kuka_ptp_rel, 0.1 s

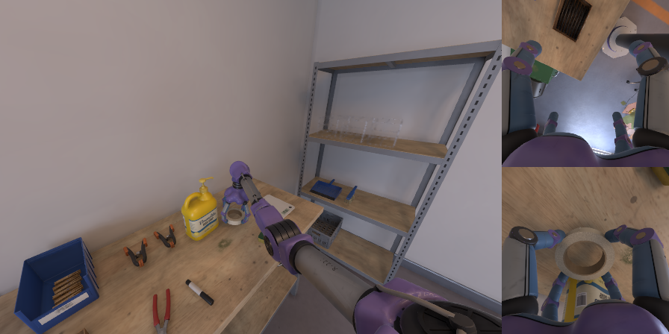R joints 60 11 43 58 -127 -71, 779 -353 62, 6 12 -99, -34 94 10, 104, tips 0 -62 179, 61 0 179, -1 61 179, -62 0 179. L joints 24 136 128 -72 103 -96, 329 364 397, 0 0 -100, 0 -100 0, 195, tips 0 110 179, 110 0 179, 0 -110 179, -110 0 179. Camera 99 -48 666, 79 -47 -39, -52 -86 0

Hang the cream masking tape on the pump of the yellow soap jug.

R: PTP_REL {A1 0.04, A2 1.29, A3 0.76, A4 4.53, A5 -0.18, A6 0.21}
R: GRIP(89.0)
L: PTP_REL {A1 -0.09, A2 0.03, A3 -0.05, A4 0.03, A5 -0.06, A6 -0.02}
